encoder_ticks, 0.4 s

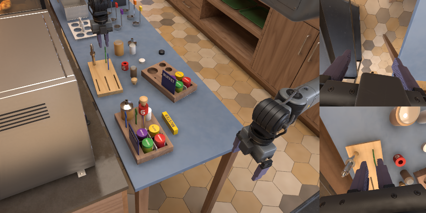R joints 68 51 -106 51 -55 9 6, 491 -543 133, 0 0 -100, -100 3 0, 22. L joints -29 -5 10 129 4 -99 -15, 255 298 179, 0 0 -100, 0 -100 0, 94. Torso joints 627. Base. Camera 698 591 851, -30 -64 -71, -92 38 5
2823,2632,837,2628,1423,2150,2119,22,1715,1988,2166,3515,2088,919,1876,94,627,0,0,2048

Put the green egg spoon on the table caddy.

2781,2586,832,2551,1456,2176,2107,22,1715,1988,2166,3515,2088,919,1876,94,627,0,0,2048
